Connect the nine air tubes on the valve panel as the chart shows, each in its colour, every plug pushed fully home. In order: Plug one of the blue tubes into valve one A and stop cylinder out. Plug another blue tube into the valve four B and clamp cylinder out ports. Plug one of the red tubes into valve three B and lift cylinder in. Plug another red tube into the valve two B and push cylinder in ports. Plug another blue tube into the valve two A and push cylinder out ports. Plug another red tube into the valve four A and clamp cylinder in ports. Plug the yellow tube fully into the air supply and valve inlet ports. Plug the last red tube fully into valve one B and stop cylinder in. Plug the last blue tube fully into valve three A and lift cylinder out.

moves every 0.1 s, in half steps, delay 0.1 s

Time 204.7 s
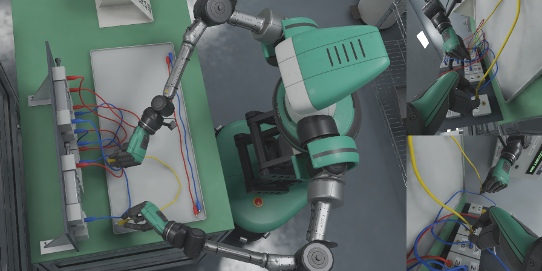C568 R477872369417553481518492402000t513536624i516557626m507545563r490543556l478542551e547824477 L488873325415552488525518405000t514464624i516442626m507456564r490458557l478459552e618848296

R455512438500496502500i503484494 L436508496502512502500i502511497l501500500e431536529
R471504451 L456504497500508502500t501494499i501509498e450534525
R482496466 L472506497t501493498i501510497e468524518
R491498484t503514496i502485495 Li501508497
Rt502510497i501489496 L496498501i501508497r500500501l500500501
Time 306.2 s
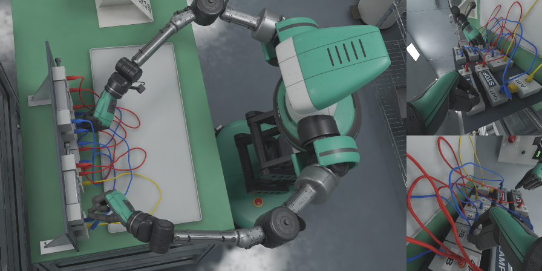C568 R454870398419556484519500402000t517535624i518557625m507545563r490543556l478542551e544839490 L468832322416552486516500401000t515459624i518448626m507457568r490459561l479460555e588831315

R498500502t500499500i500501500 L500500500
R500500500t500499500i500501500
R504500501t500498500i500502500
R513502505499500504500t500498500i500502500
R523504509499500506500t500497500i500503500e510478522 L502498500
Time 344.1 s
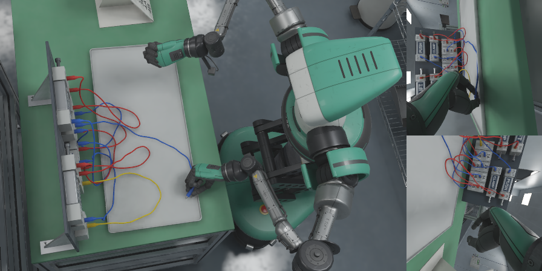C568 R503859459438553558430496428008t515531624i516564625m507544574r490540566l478539559e583833526 L539893355458571444582504443000t515463624i516442625m507456568r490460560l479460554e613835294

L500490500m500500497r500499498l500499498
L500484500
L502478500m500500497r500499498
L500470502e506484503
L500468502m500499498r499499499l500499499e508480502
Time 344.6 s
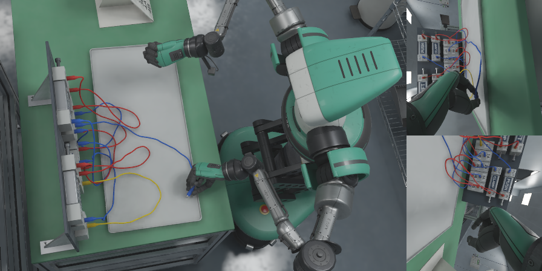C568 R502859459438553558430496428008t515531624i516564625m507544574r490540566l478539559e583833526 L539890355458571444582504443000t515463624i516442625m507456564r490459557l479459552e614834293

L500478500
hold
Lr500498499
hold
L498496500
L493476497498508502500
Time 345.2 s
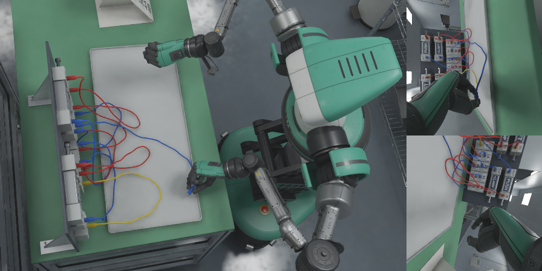C568 R502859459438553558430496428008t515531624i516564625m507544574r490540566l478539559e583833526 L539886355458571444582504443000t515463624i516442625m507455563r490457556l478458551e615831294

L483452491495518503500
L478432479495526505500
L475418471495530507500
L466410463494532509500
L457408461494532509500e547504489
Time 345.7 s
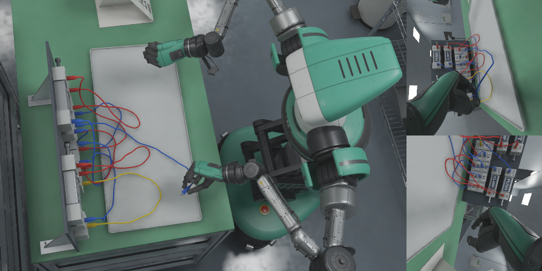C568 R503859459438553558430496428008t515531624i516564625m507544574r490540566l478539559e583833526 L533870351444567450569504428000t515463624i516442625m507455563r490457556l478458551e625832290

L451410458495530507500e531494496
L447410457493528507500
L443414456493528507500
L439418456495528507500
L433424456495528507500
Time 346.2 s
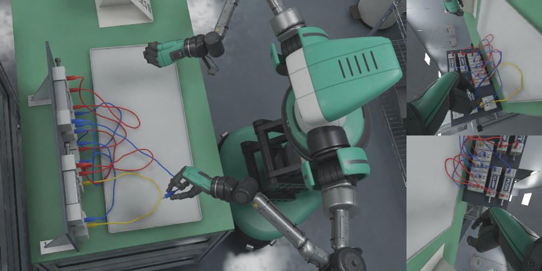C568 R503859459438553558430496428008t515531624i516564625m507544574r490540566l478539559e583833526 L519846340429560464548504412000t515463624i516442625m507455563r490457556l478458551e631831289

L424432459495526507500
L414442461495524505500
L406454461495522505500e427482531
L401466464497520506500e419488537
L400474468497516506500e414498544
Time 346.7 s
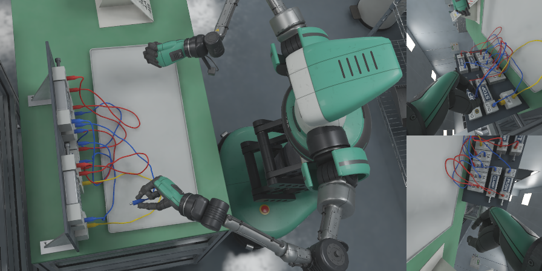C568 R503859459438553558430496428008t515531624i516564625m507544574r490540566l478539559e583833526 L496831329420556478527502404000t515463624i516442625m507455563r490457556l478458551e618827294

L405486473497512506500e411504550
L419494478497508504500e421508552
L440502484497506504500e438504545
L459504490
L479500494
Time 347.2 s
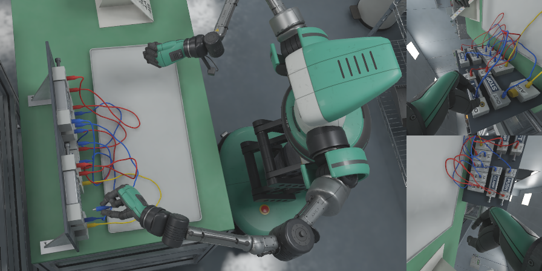C568 R502859459438553558430496428008t515531624i516564625m507544574r490540566l478539559e583834526 L475829324417553485518501402000t515463624i516442625m507455563r490457556l478458551e597827307

hold
Lt503488496
hold
hold
L496508497
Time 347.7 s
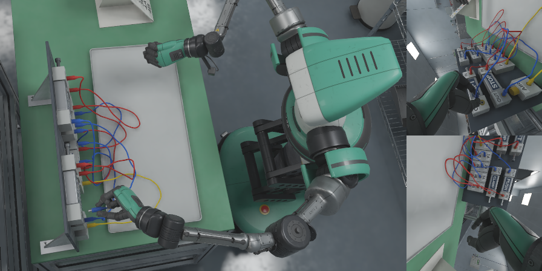C568 R503859459438553558430496428008t515531624i516564625m507544574r490540566l478539559e583833526 L474829324416553485518500402000t515463624i516442625m507455563r490457556l478458551e594827309

L495518495
L491520494
L491514496
L488506498
L488502498
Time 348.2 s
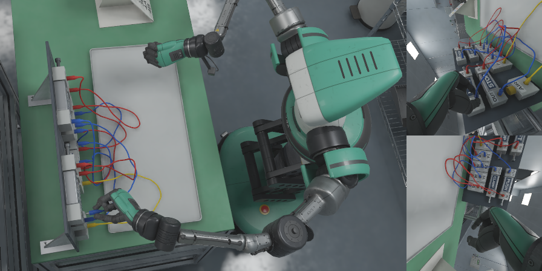C568 R502859459438553558430496428008t515531624i516564625m507544574r490540566l478539559e583833526 L471832323416553485518500402000t515463624i516442625m507455563r490457556l478458551e593829309

L488500498
L488500498
L492498498
hold
hold
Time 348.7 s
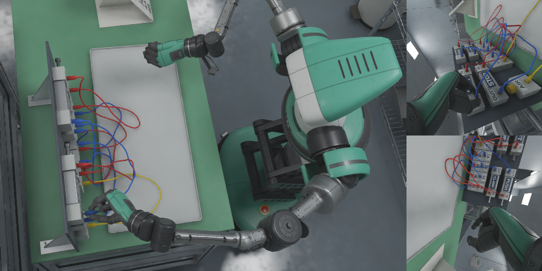C568 R503858459438553558430496428008t515531624i516564625m507544574r490540566l478539559e583833526 L469832322416553485518500402000t516463624i516442625m507455563r490457556l478458551e590830313

hold
L496502497500504502500
L495502495500506502500t502487496i502513496
L495502495500504502500
L493502497
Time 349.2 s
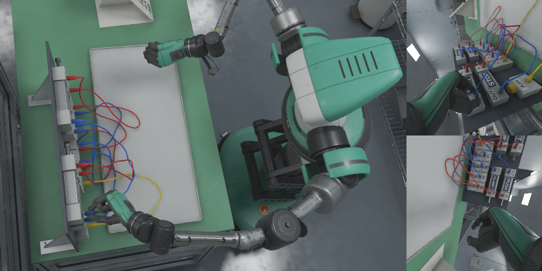C568 R503858459438553558430496428008t515531624i516564625m507544574r490540566l478539559e583833526 L469832322416552487515500401000t516463624i516442625m507455563r490457556l478458551e589830314

Li502513495
L491504496
hold
hold
hold
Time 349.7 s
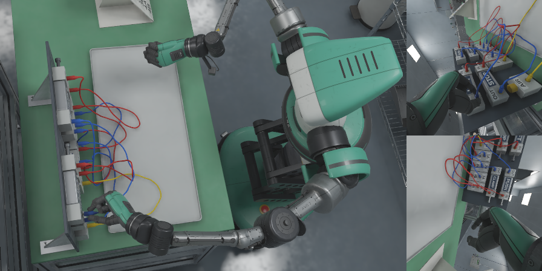C568 R503858459438553558430496428008t515531624i516564625m507544574r490540566l478539559e583833526 L468833322415552487515500401000t516463624i517442625m507455563r490457556l478458551e588830315

L496500497t500494498i500507498
L498500498t500501500i500501500
L500500500i500499500
L504500501t500501500i500498500
L512500502500496498500t500502500i500498500
L521500508500492498500t500503500i500498500
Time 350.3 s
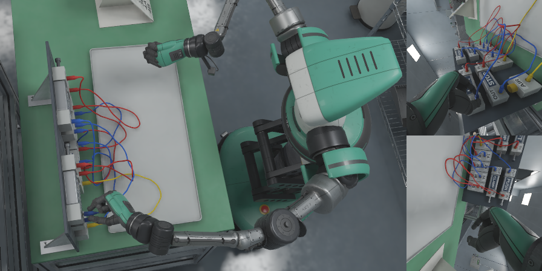C568 R502859459438553558430496428008t515531624i516564625m507544574r490540566l478539559e583833526 L468833322415552487515500401002t516465624i517440625m507455563r490457556l478458551e589830314

L519500508500492500500
Lt500502500m500501504r500502504l500501503
Lt499502500i499499500m500502507
L500502500m500501508r500502507l501502506
Li499499500m500500504l500501503
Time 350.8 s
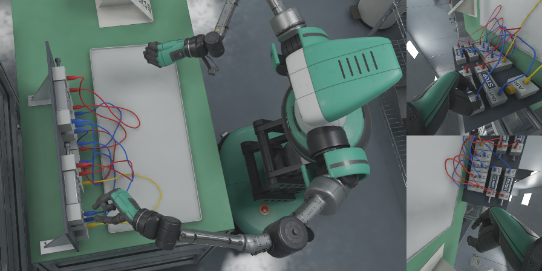C568 R503858459438553558430496428008t515531624i516564625m507544574r490540566l478539559e583833526 L471833322416552483520500402006t516469624i517438625m507457567r490459559l478459553e593830309

Lm500500502l500500503
Lm499500502r500500502l500500502
Lr500500502
Lt500495500i500505500m500499503r500500503l501501502
L500498502
L500496502i500506500r500500501
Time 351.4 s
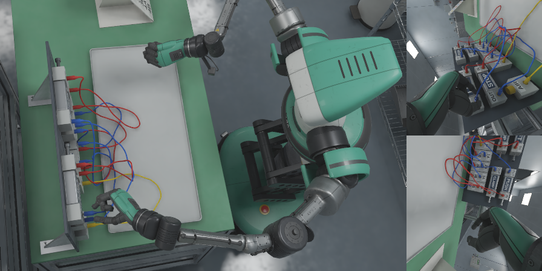C568 R502859459438553558430496428008t515531624i516564625m507544574r490540566l478539559e583833526 L471833322416552483520500402006t515469624i516438626m506457573r490459565l478460559e593830309

Lt500496500i501506500
Lt500496500i501506500
Lt500498500i501506499
Lt500496499i501505498
L496500499t500491497i501509496m500500497r500500497l500500498
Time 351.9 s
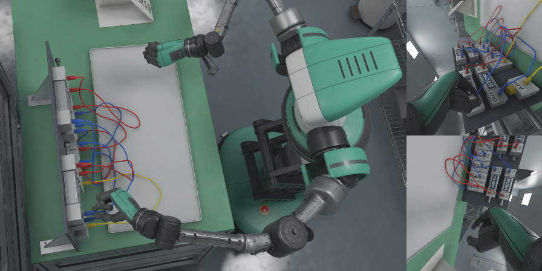C568 R503859459438553558430496428008t515531624i516564625m507544574r490540566l478539559e583833526 L471833323416552483520500402000t515464625i516445626m507456574r490460566l479461559e593830309

L494500499t501485495i502515494
Lm500500497r500500497l501500497
Lm500500497r500500497
Lm500500497r500500497l501499498
Lm500500497r500500497l500500498
L494500497
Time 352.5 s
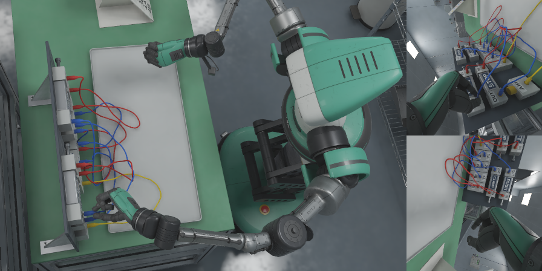C568 R503858459438553558430496428008t515531624i516564625m507544574r490540566l478539559e583833526 L471832323416552483519500402000t516463625i516446625m507456569r490460561l479460555e593830310

L493500497m500500497r500500497l500500498
L488502498
L484504497
L483504495m500500497r500499498l500499498
L481504492
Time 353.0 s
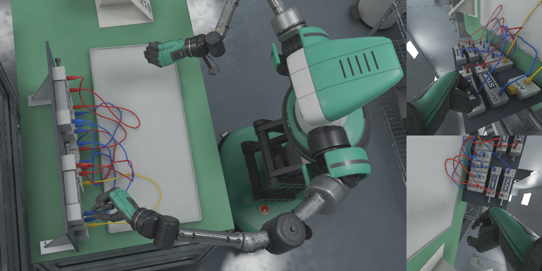C568 R503858459438553558430496428008t515531624i516564625m507544574r490540566l478539559e583833526 L471832323416552484519500402000t517463625i516447625m507456566r490460558l479460553e591830311

L481506492t499492498i501508498m500499499r499498499l500499499
hold
Lm500500502r500499502l500500502
hold
Lt499490497m500501503r500501502
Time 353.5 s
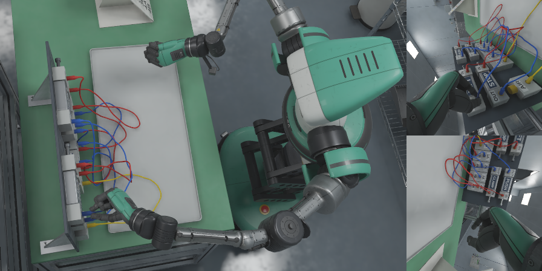C568 R503858459438553558430496428008t515531624i516564625m507544574r490540566l478539559e583833526 L470832323416552484519500402000t517464625i516447626m507455565r490458558l478459553e590830312

L489504494
L498502498
L506498501
L506498501i502510497r500500501l501500501
Lt500489497i502511496
Lm500499498r500499499l500500499
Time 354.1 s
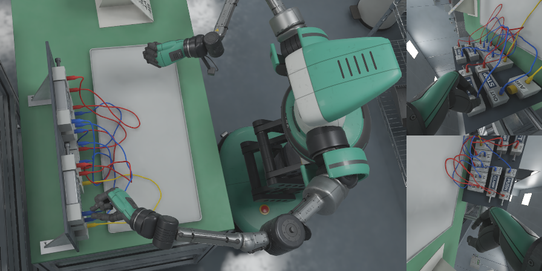C568 R502859459438553558430496428008t515531624i516564625m507544574r490540566l478539559e583833526 L470832323416552483520500402000t515463625i516446626m507456567r490459559l478459554e592830310

Lt500492498i501508497r500499498
Li501508497
Lt500495498i500504498m500501502r500501501l501500501
Lt500502499i500496499m500501505r500502504l500500503
Lt500506499i499491499m500500506r500501503l500501503
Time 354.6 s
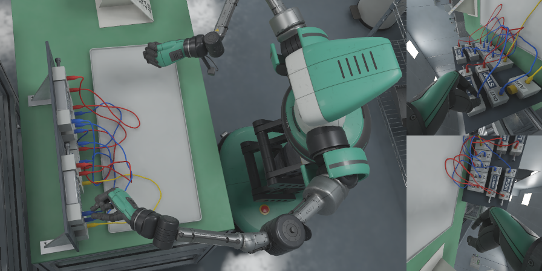C568 R502859459438553558430496428008t515531624i516564625m507544574r490540566l478539559e583833526 L470832323416552483520500402000t515464625i516446626m507456567r490459559l479459553e592830310

Lt500506500i499491500m500500503r500502504
Lt500505500m500500502r500501503l500500502
Lt500502500m499500502r500500502
Lr500500502
Lm500500502r500500502l501500502
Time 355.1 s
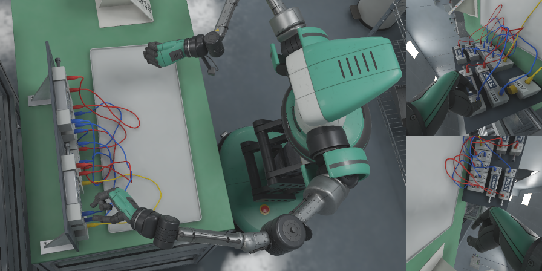C568 R503859459438553558430496428008t515531624i516564625m507544574r490540566l478539559e583833526 L471832323416552483520500402008t515470624i515437625m506456572r490460564l478460557e592830310

Lr500500502
L506496501r500499501
L526488505500498500500l500501501e527488479
L549478510500494500500e552478461
L575472514500488500500e577470450
L594474520500480500500e592474447
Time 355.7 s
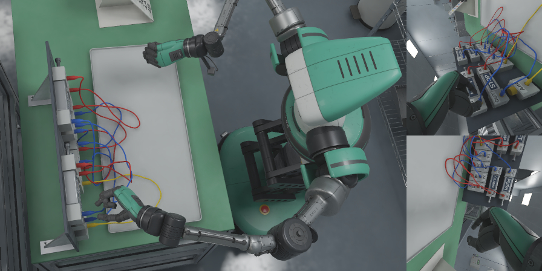C568 R502859459438553558430496428008t515531624i516564625m507544574r490540566l478539559e583833526 L475830324417552482522500402009t515470624i515436626m507456574r490460566l478461559e598827306

L603484524502472500500e599472454
L601496528502466500500e592476465
L588512527502464498500e572488475
L575524525502462498500e545508480
L559536522502462498500e523514486
